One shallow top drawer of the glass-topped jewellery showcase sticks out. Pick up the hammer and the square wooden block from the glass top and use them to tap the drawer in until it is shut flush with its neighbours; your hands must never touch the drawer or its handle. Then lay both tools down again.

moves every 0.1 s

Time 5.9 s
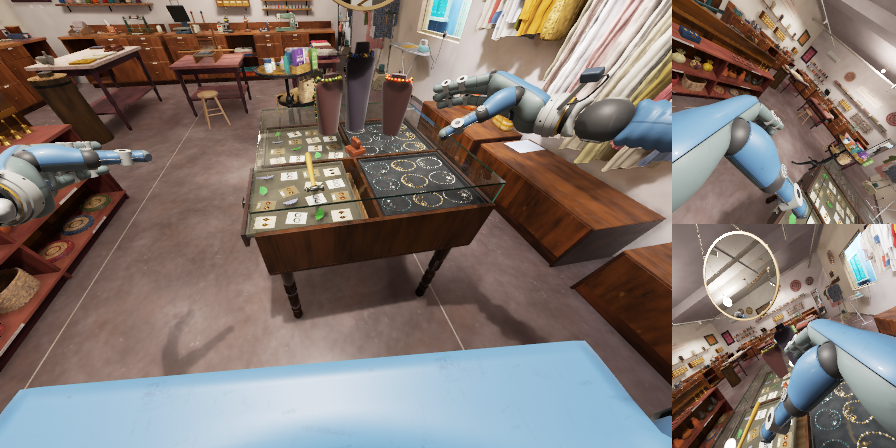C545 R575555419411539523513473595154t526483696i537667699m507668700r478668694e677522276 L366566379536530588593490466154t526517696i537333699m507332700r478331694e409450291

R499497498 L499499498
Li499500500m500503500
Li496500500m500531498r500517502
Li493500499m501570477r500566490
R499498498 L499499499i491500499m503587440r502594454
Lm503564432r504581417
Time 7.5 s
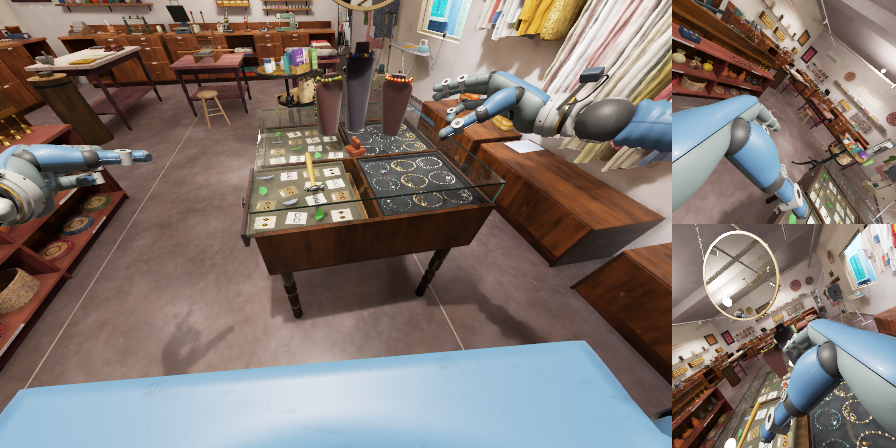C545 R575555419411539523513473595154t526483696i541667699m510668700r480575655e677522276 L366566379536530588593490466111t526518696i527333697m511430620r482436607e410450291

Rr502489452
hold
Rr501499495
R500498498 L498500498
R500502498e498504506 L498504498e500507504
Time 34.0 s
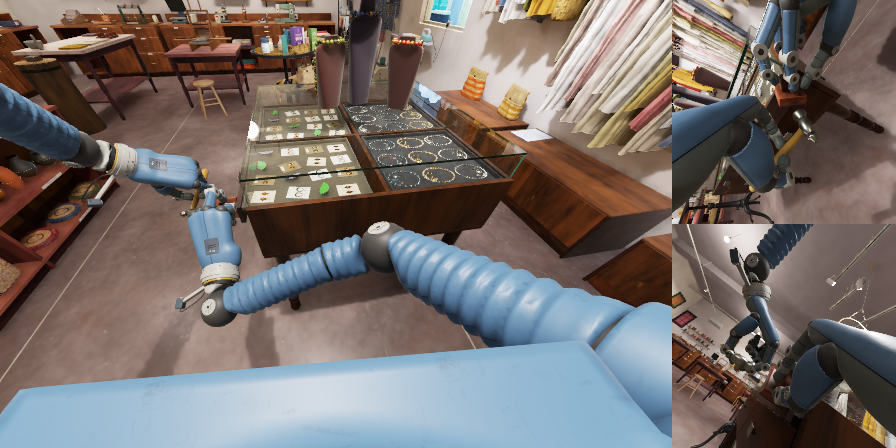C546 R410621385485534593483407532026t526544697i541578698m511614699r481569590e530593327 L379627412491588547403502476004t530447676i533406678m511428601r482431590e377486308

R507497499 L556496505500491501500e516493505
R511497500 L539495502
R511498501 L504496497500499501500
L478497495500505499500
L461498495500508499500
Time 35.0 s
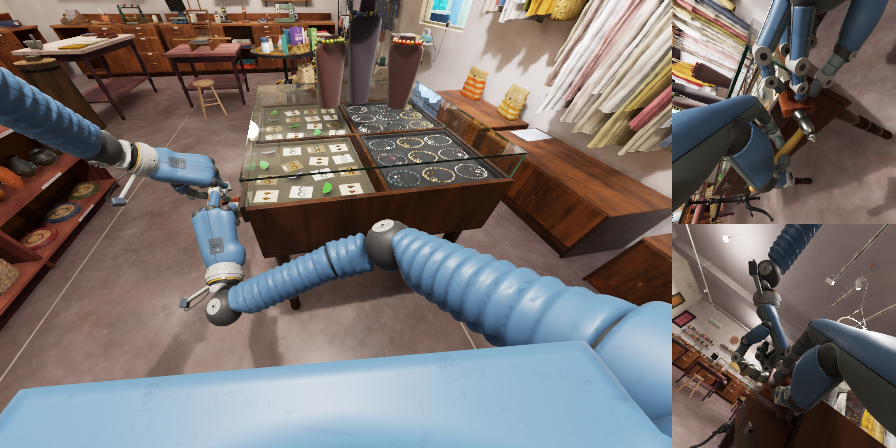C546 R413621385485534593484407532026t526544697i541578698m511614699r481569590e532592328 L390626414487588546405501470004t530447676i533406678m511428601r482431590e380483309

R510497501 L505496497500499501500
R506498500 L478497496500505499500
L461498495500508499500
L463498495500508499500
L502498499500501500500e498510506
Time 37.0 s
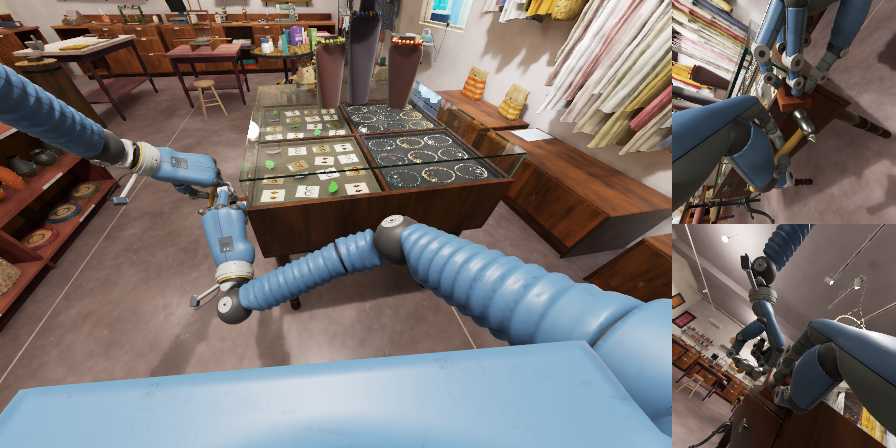C546 R418621386485534593484407532027t527544697i541578698m511614699r481569590e537592331 L388626414489588547403501474004t530446676i533406678m511428601r482431590e381483309

L472498496
R504498500 L484498496
L495497498500501501500
hold
hold
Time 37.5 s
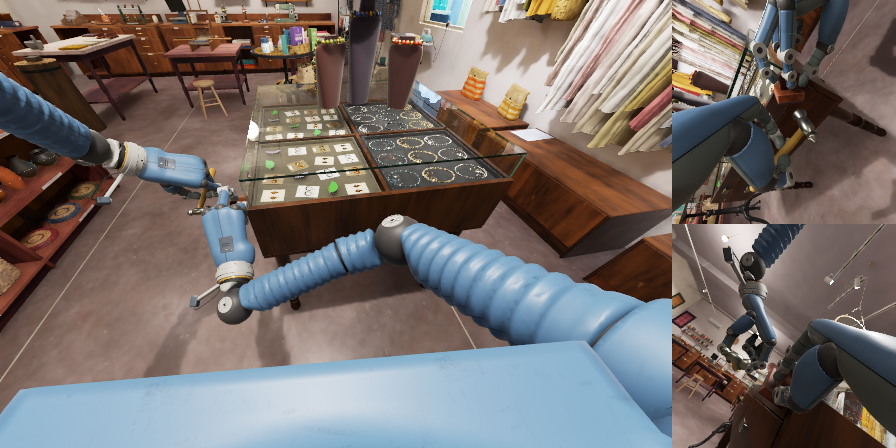C546 R418621386485534593484407532027t527544697i541578698m511614699r481569590e537591331 L383626413491588547402502479004t530446676i533406678m511428601r482431590e379486310

hold
R499495500 L500492502
R494492499 L499485505e502505505
R486485497500501499500 L498475510
R480477495499501499500 L498466514499500500500
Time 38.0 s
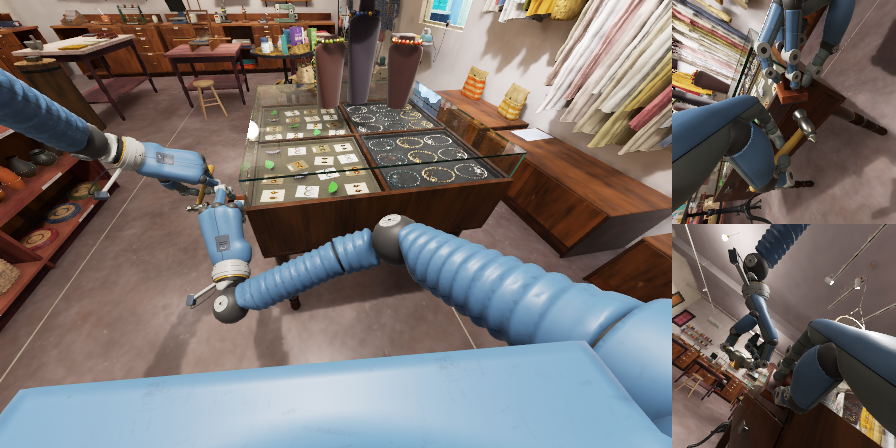C546 R416619386486535593484407532027t525544697i541578698m511614699r481569590e535591331 L382622415491588547402501479004t530446676i533406678m511428601r482431590e379484309

R478465494495502500500e480489497 L497457518
R482452494491503500500e483483501 L496448523
R489440496486505501500e486479504 L495441526499500500500
R494431496483506501500 L495435530
R498426497481507501500 L497433531499500500500
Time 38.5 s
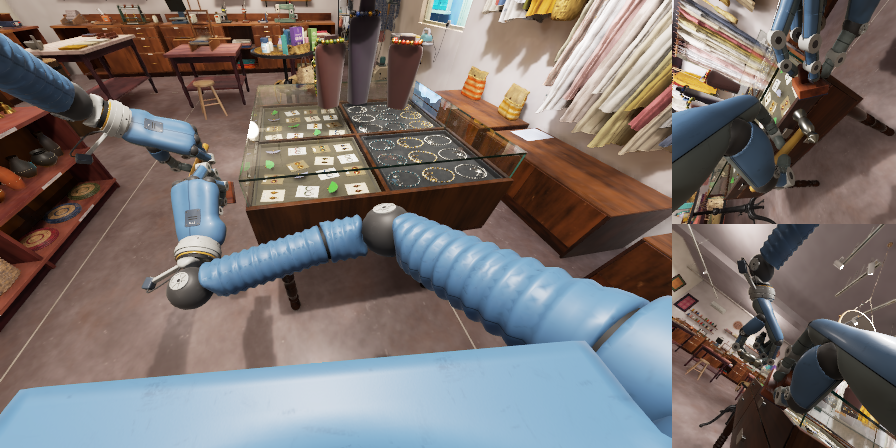C546 R410600385491549587486413548027t525544697i541578698m511614699r481569590e529584331 L380602425492589546402502479004t531446676i533406678m511428601r482431590e387480310

R500425498481508501500e481467504 L500433533e515508513
R501425499480508502500e477467501 L509437536499499500500
R503427500480508502500e475469498 L518441538
R511434505480509502500 L532449539500499500500
R521444512480509501500i501501500m499480493 L543458539
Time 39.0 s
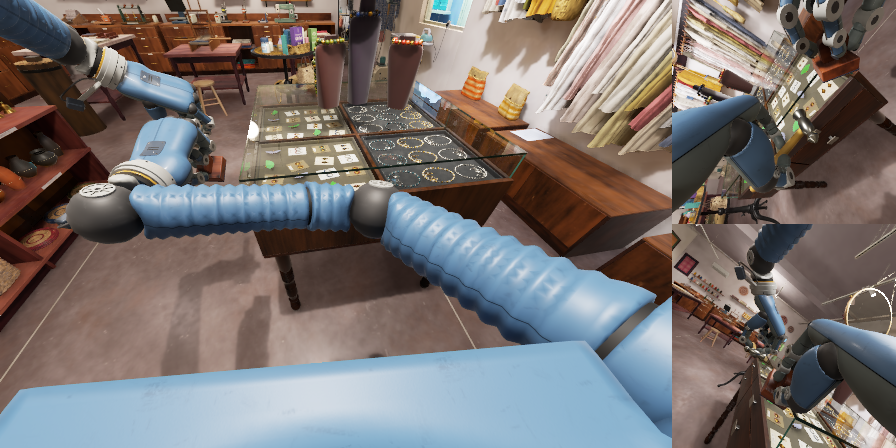C546 R412575385499573569494431573027t525544697i541578698m511614699r481569590e522571333 L385580440493590543402502479004t531446676i533406678m511428601r482431590e395481315

R534459521480509501500 L555471537
R544472528480508501500e509485509 L561481535
R552484533481508501500t501522495i498493497m501483495e517493511 L566490532501500499500
R556491537482508501500e526488516 L567495530
R558496538482509501500e534474521 L568497529
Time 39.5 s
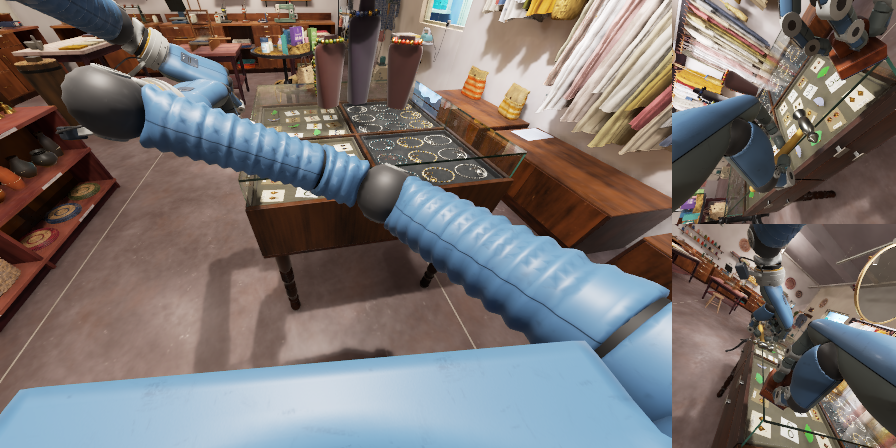C546 R429567395505589545503455589026t526543698i540575697m511614699r481569590e525564336 L408574453493590542402502478004t530446676i533406678m511428601r482431590e408486322

R558497538482509501500t499522494i499499500m499481494e539461524 L567500528
R555498535482508501500e541455523 L563507525
R550500531484507501500e538459519 L556516520
R539508524487505501500e531468514 L542526513
R527515516491504501500e524481509 L528531508
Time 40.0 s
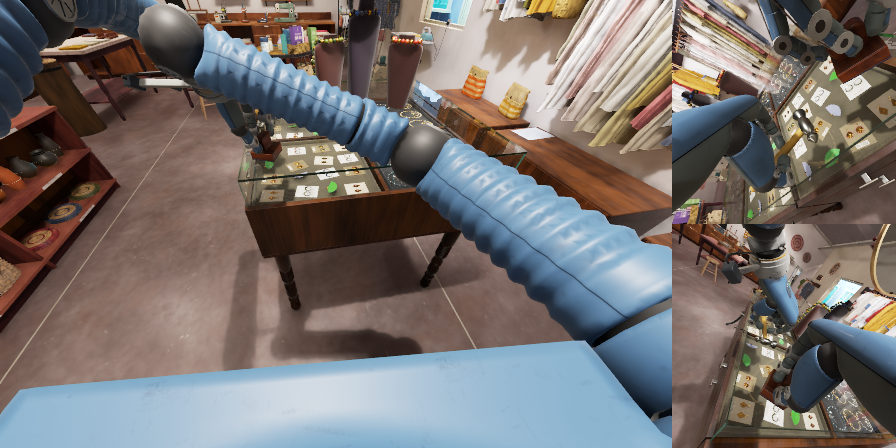C546 R448570407507597523513476596026t526543698i540576697m510614699r481569590e540549344 L429580462492590543402502478004t531446676i533406678m511428601r482431590e419494328

R516518508e516488506 L516529503
R508517503e509495503 L508524500t503483492i502514494
R504514500e506497502 L505518498
R503510499e502497501 L504512498
R502507498e501497500 L503507497e496523508
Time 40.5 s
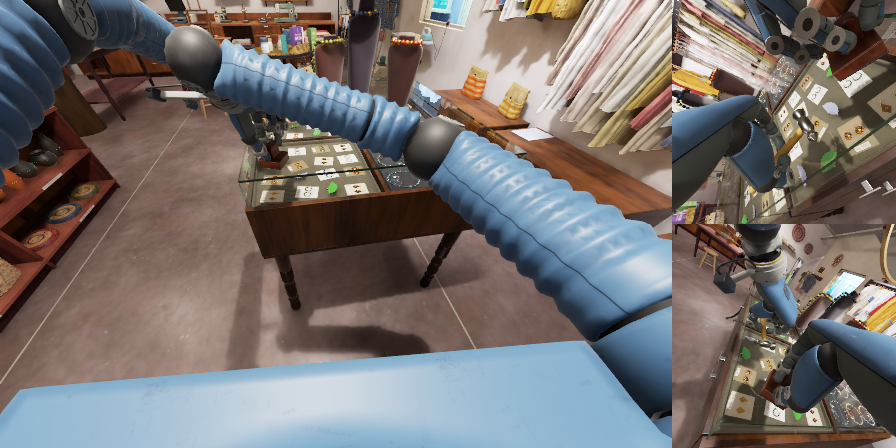C546 R451578408507598521514479597026t526543698i540576697m510614699r481569590e546547346 L432590464493590544402503479004t531446676i532406678m511428601r482431590e421498330

R502503499499500500500
L501500497
hold
L501497498
hold
hold
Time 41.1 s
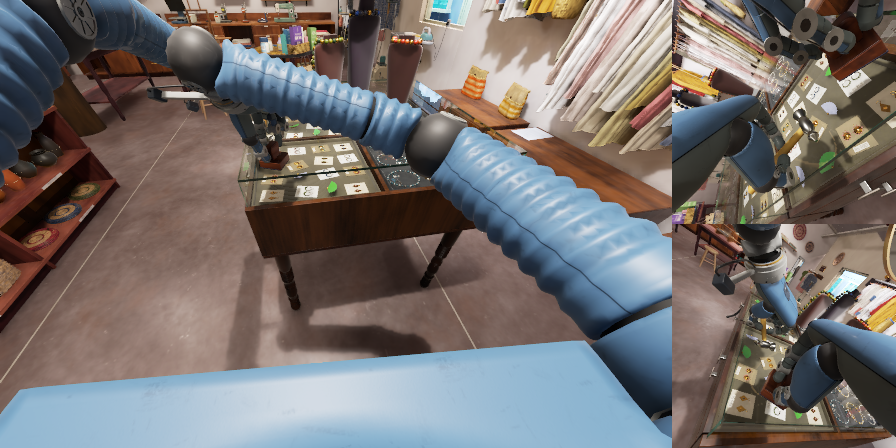C546 R451578408507598520514480597026t526543698i540576697m510614699r481569590e547545346 L433590464493590544402503479004t531446676i532406678m511428601r482431590e421498330

hold
R501498498
R501498497
R501498497499500500500
hold
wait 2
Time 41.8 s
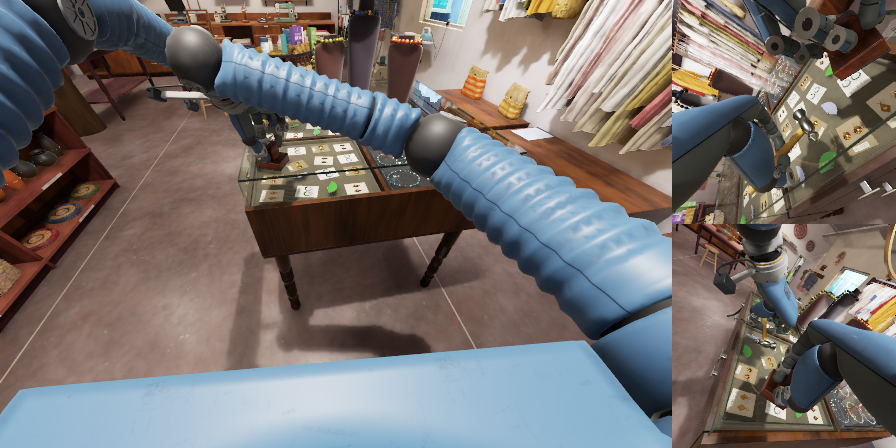C546 R451578408507598519514480597026t526543698i540576697m510614699r481569590e546545346 L433590464493590544402503479004t531446676i532406678m511428601r482431590e421498330

R501498499t499517496m500486496
Rt500506499i500499500m500495499 L501498498t501488495i502511495
Rt500499500i500501500m500501500 Lt501496499i501504499
Rt500498500i500502500m500502500 Lt500501500i500499500
Rt500497500i500506501m500503500 Lt500502500i500498500
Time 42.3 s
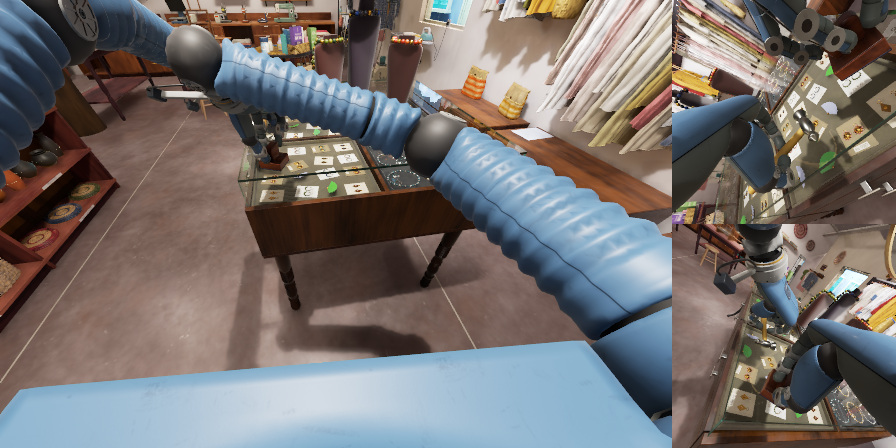C546 R451578408507598519514480597030t525541698i540577697m510617700r481569590e546545346 L433590464493590544402503479006t530448676i532404679m511428601r482431590e421499330

Rt500496500i500507501m500503500 L501499497t500503499i499497499
Rt501490500i501522501m501512499r500497507 Lt500504500i499496499
Rt501485500i501544502m501518499r500495510 Lt500509500i499489500m500502508r500503507
Rt501490500i501532502m501513500r500497512 Lt500506500i499491500m500503512r500502508
Ri500520500m501503500r500499509 Lt499505500i499494500m500501513r500501510
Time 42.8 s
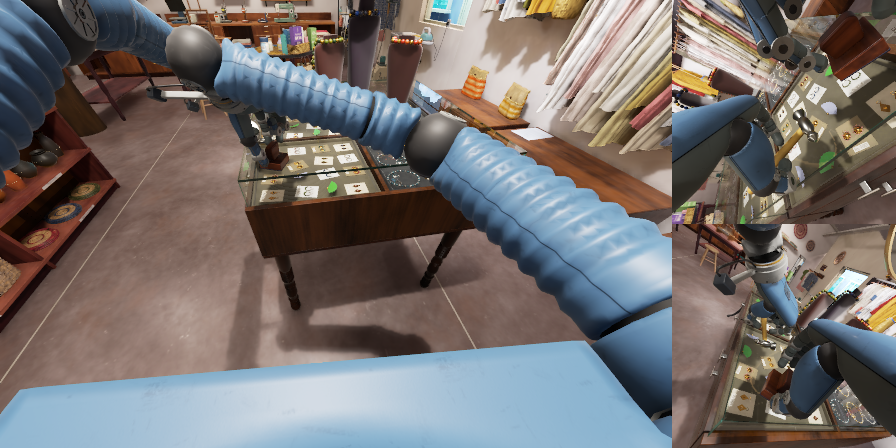C546 R450578408507598519514480597073t526527698i541618700m511634699r481565601e546545347 L433590464493590544402503479018t530456676i531394678m511431610r482434596e421499330

Ri501505499m500495500r500500507 Lt500501500m500500510r500501509
Rm500493500 Lm500499507r500502508
Rm500493500 Lt500499500
Rm500493500r500500501 Lr500501503
Rt500501500 Lm500500501
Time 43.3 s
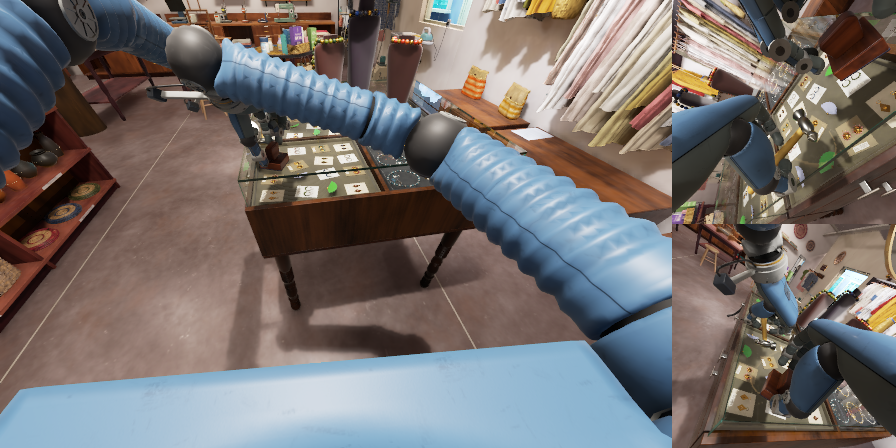C546 R450578408507598519514480597069t526527698i542621699m511623699r481564606e546545346 L433590464493590544402503479019t530456676i531393678m511430619r482436606e421499330

Lr500500501
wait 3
L501497498
L502492497
L502484496
R501492498 L502474495
R501485497e498486500 L502465494t500505500i500496500
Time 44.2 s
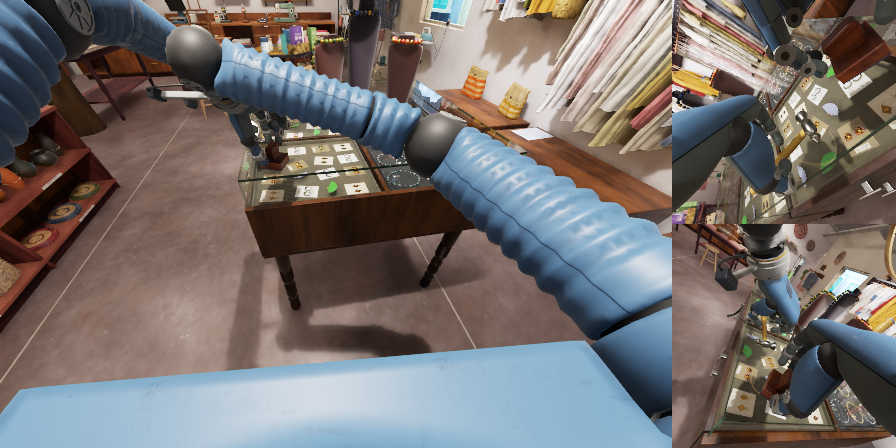C546 R451578408507598519514480597068t526528698i542621699m511622699r481564606e546545346 L433587463493590544402503479019t530456676i531393678m511430619r482436607e421497329

R500475495 L501457488t499509507i497488513
R500468492t500495500i500505500m500505500e500463499 L501452481t498512517i496488519
R504459487t500489500i500511500m500511500e504451499 L500451472t497517520e500468484
R509452482e511441498 L500455464t498509513i499499506e500462479
R516450477e519439497 L501461462i500497502
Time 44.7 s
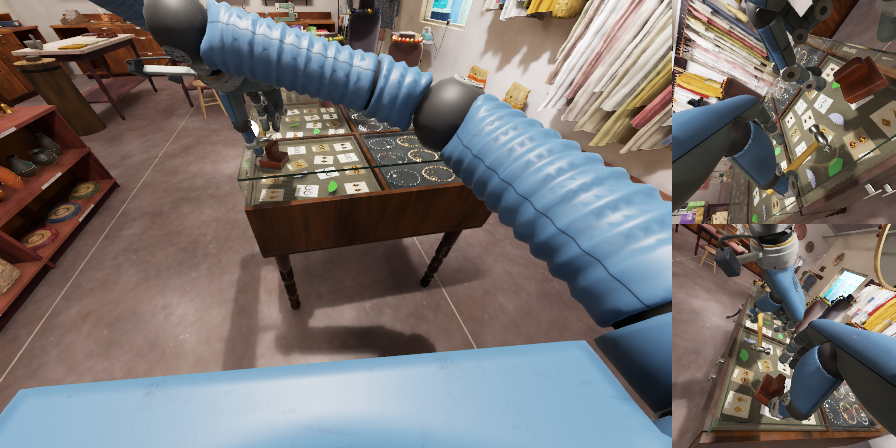C546 R451566405508598519515480597086t526519698i542630699m511631699r481564606e548530346 L433570456493589545402503478044t527475696i527380697m511430619r482436607e423482321

R522453474e524440495 L501468465
R524462474e525448494 L502477472
R523468477e523455493 L501484480t499503500
R519476481e517464493 L500490488t500500499
R515482486e512474494 L500495493t500499500
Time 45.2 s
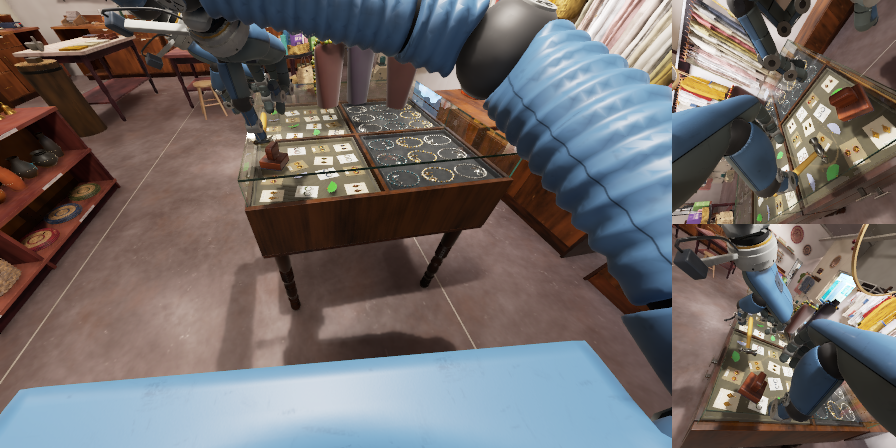C546 R458551397507598520514479597089t526517698i542632699m511633699r481564606e558509345 L432561447493589545402503478046t526475697i527377698m511430619r482436607e423469313

R509489491499500499500e506485496 Lt500499500
hold
R503497497
hold
hold
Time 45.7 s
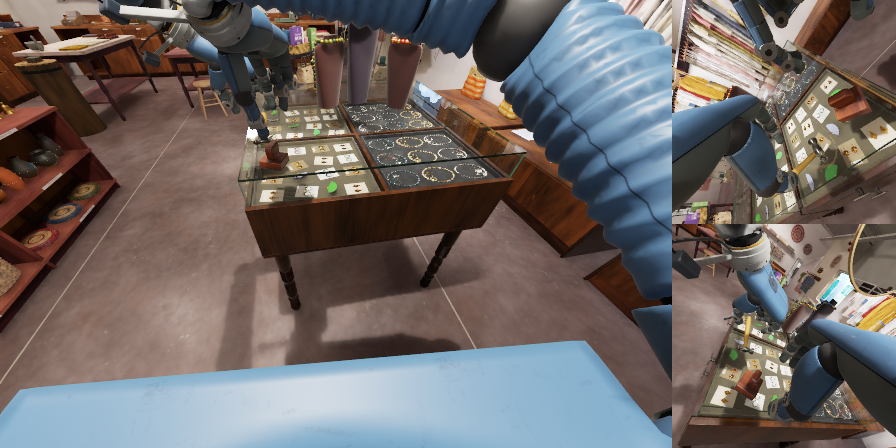C546 R461549395507598519514480597089t526517698i542632699m511633699r481564606e560504343 L432561446493590544402503479045t526474697i527377698m511430619r482436607e423469313

hold
hold
hold
hold
hold
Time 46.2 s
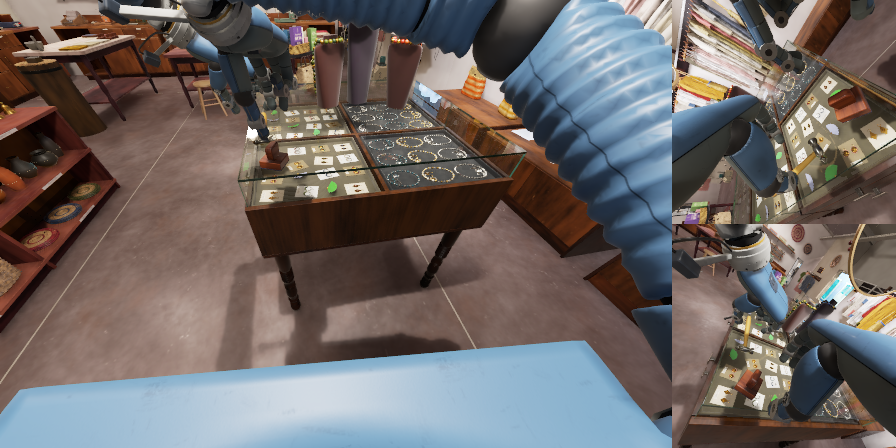C546 R461549395508598519514480597089t526517698i542632699m511633699r481564606e560504343 L432561446493590544402503479045t526474697i527377698m511430619r482436607e423469313

hold
hold
hold
hold
hold
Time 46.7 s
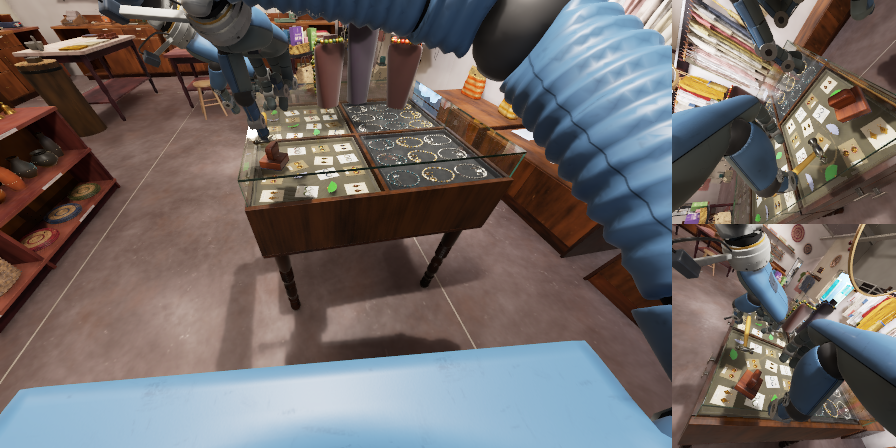C546 R461549395508598519514480597089t526517698i542632699m511633699r481564606e560504343 L432561446493590544402503479045t526474697i527377698m511430619r482436607e423469313

done
